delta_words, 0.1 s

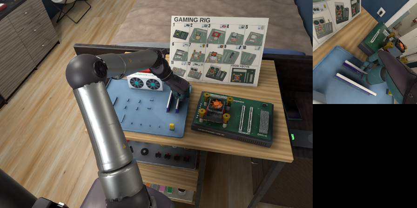R 40 733 711, -7 100 2, 97 7 -22, 4, tips 15 37 125, 24 56 126, 6 56 125, -10 40 66, -21 39 59. Base. Camera 774, -6 73 68, 100 8 0

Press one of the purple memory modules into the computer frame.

R up 1 close 4t501517494i498494497m499492497r500500497l500500498 B500500500
